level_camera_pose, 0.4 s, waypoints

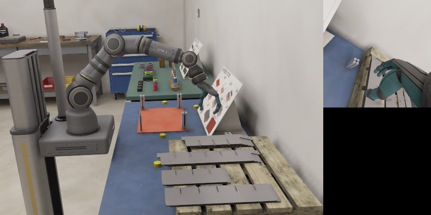R 175 455 1303, -15 99 -8, 88 9 -47, 46, tips 13 10 104, 20 68 105, 5 68 106. Base. Camera 1444, -1 32 95, 100 3 0
R544614576485599492588509453046t500500500i500500500m500500500 B500500500

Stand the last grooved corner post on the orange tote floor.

R566637581499600500600501506046
